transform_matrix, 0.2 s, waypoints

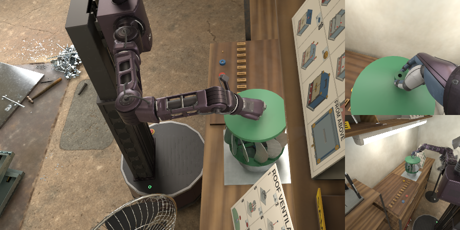R 480 -442 286, 15 45 -88, 96 -28 2, 12, tips 14 22 104, 13 56 105, 6 38 53, -8 36 47, -18 35 43. Base. Camera 379 -1284 1356, -13 62 -77, 98 -2 -18
matrix: 0.237 0.960 0.151 0.480 0.848 -0.281 0.450 -0.442 0.475 0.021 -0.880 0.286; gripper: 0.012; thumb: 0.014 0.022 0.104; index: 0.013 0.056 0.105; middle: 0.006 0.038 0.053; ring: -0.008 0.036 0.047; little: -0.018 0.035 0.043
base: 0.000 0.000 0.000

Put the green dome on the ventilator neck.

matrix: 0.238 0.959 0.151 0.479 0.847 -0.281 0.451 -0.442 0.475 0.021 -0.880 0.281; gripper: 0.000; thumb: 0.015 0.035 0.100; index: 0.015 0.042 0.101; middle: 0.005 0.038 0.053
